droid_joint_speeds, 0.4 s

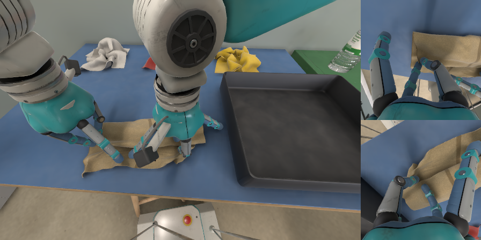R joints 69 21 -91 108 65 -77 92, 293 -29 19, 0 0 -100, 98 20 0, 11, tips 0 -14 123, 94 0 110, 0 10 122, -96 0 108. L joints 61 43 -84 120 -117 80 49, 317 142 37, 0 0 -100, 74 -67 0, 0, tips 0 7 125, 75 0 122, 0 -5 127, -75 0 122. Torso joints 491. Base. Head -9 52. Camera 150 -11 278, 61 -9 -78, -15 -99 0

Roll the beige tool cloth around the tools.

[0.00, 0.00, 0.00, 0.00, 0.00, 0.00, 0.00, 1.00, 0.000, 0.014, 0.000, 0.000, 0.000, 0.000, 0.000, -0.020, -0.003, 0.000, 0.000, 0.000, 0.00, 0.00, 0.00, 0.00, 0.00, 0.00, 0.00, 1.00, 0.000, 0.000, 0.000, 0.000, 0.000, 0.000, 0.000, 0.000, 0.000, 0.000, 0.000, 0.000, 0.000, 0.000, 0.000, 0.000, 0.00, 0.00]
